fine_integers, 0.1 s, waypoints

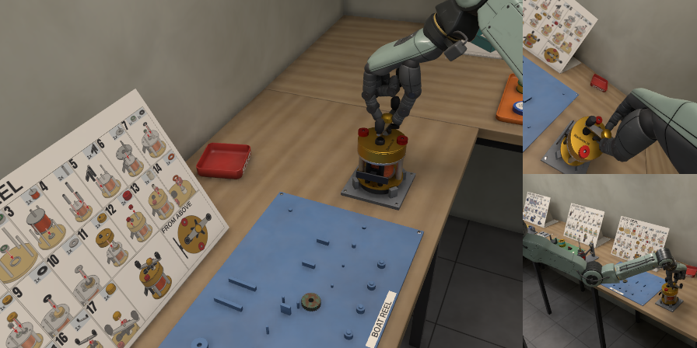R 819 -83 147, 1 1 -100, 85 53 2, 7, tips 20 37 149, 21 74 150, 9 53 78, -13 50 70. Base. Camera 185 474 635, 73 -33 -60, -47 -88 -8
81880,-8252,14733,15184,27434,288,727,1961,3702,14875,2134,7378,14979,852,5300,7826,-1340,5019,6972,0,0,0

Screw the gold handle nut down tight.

81895,-8187,14739,15311,27345,253,1254,1257,3419,14867,2827,7670,14966,853,5293,8260,-1338,4986,7376,11,0,-4
